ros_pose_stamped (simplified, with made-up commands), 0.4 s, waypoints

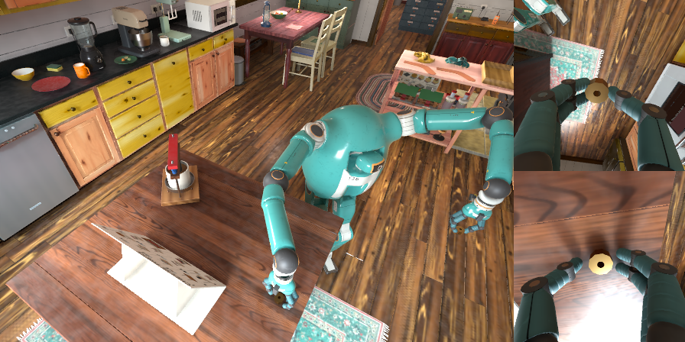R 551 -521 933, 1 0 -100, 75 66 0, 46, tips 0 -32 145, 12 31 147, -12 31 147. L 479 269 989, 0 -1 -100, 55 84 0, 22, tips 0 19 145, 12 -20 146, -12 -21 146. Base. Camera 932 -725 1898, -71 20 -67, 24 97 3
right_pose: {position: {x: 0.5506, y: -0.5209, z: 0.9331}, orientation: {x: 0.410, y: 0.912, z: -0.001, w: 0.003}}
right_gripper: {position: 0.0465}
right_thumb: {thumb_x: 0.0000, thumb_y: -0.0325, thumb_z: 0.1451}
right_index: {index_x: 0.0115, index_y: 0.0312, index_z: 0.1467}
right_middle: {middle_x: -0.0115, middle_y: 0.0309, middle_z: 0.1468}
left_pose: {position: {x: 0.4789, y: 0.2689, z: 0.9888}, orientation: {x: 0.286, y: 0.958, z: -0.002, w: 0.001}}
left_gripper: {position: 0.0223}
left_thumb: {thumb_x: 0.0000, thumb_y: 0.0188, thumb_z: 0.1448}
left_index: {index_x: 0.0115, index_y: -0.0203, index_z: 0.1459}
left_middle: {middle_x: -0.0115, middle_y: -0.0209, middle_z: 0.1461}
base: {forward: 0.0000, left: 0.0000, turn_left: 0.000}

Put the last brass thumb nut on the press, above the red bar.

right_pose: {position: {x: 0.5505, y: -0.5209, z: 0.9346}, orientation: {x: 0.410, y: 0.912, z: -0.001, w: 0.004}}
right_gripper: {position: 0.0421}
right_thumb: {thumb_x: 0.0000, thumb_y: -0.0297, thumb_z: 0.1460}
right_index: {index_x: 0.0115, index_y: 0.0273, index_z: 0.1467}
right_middle: {middle_x: -0.0115, middle_y: 0.0259, middle_z: 0.1468}
left_pose: {position: {x: 0.4787, y: 0.2689, z: 0.9893}, orientation: {x: 0.286, y: 0.958, z: -0.002, w: 0.001}}
left_gripper: {position: 0.0076}
left_thumb: {thumb_x: 0.0000, thumb_y: -0.0116, thumb_z: 0.1290}
left_index: {index_x: 0.0115, index_y: 0.0064, index_z: 0.1339}
left_middle: {middle_x: -0.0115, middle_y: 0.0079, middle_z: 0.1331}
base: {forward: -0.0001, left: -0.0001, turn_left: 0.000}
